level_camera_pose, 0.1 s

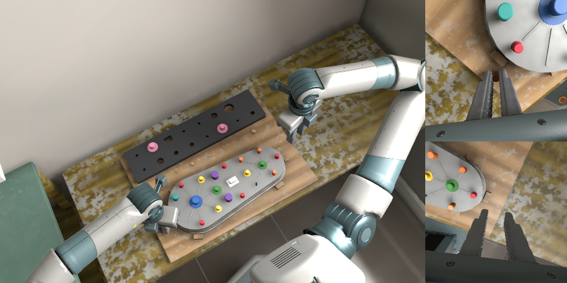R 157 1142 580, 0 100 0, 73 0 69, 28. L -243 1259 340, 0 100 0, 99 0 -16, 11. Base. Camera 1292, -7 89 44, 100 8 0
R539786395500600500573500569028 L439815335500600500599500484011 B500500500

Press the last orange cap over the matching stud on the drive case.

L439810335500600500599500484000
